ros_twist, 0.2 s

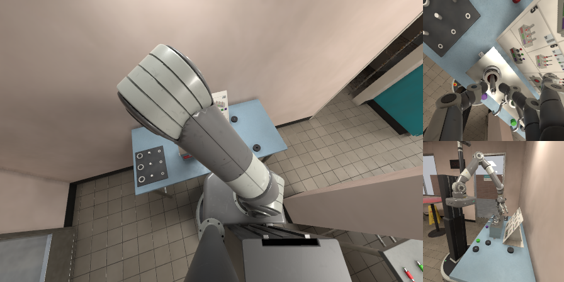R 400 310 209, 4 -2 -100, 89 -46 5, 22, tips 0 -24 175, 30 108 170, 0 21 177, -30 109 169. Base. Head 0 63. Camera 3 156 944, 45 0 -89, -1 -100 0

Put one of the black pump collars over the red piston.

twist: {linear: {x: 0.000, y: 0.001, z: 0.028}, angular: {x: 0.00, y: 0.00, z: 0.00}}
gripper: {position: 0.023}
thumb: {thumb_x: 0.000, thumb_y: 0.000, thumb_z: 0.000}
index: {index_x: 0.000, index_y: 0.012, index_z: -0.009}
middle: {middle_x: 0.000, middle_y: 0.000, middle_z: 0.000}
ring: {ring_x: 0.000, ring_y: 0.042, ring_z: -0.034}
cmd_vel: {linear: {x: 0.000, y: 0.000}, angular: {z: 0.00}}
head: {pan: 0.00, tilt: 0.00}
